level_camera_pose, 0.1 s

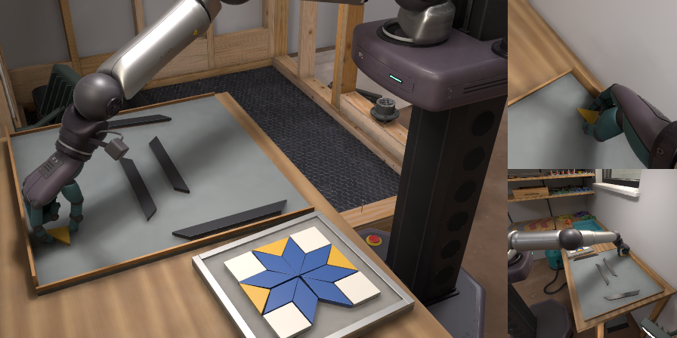R -327 626 731, 0 100 0, -77 0 -64, 15, tips 15 26 124, 15 69 125, 6 43 74, -10 40 66, -21 39 59. Base. Camera 650, 0 57 83, 100 0 0
R418656433500600500423500436015t500500500i500500500m500500500r500500500l500500500 B500500500

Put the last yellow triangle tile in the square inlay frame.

R418656433500600500423500436000t501505499i501495499m500500498r500500498l501500498
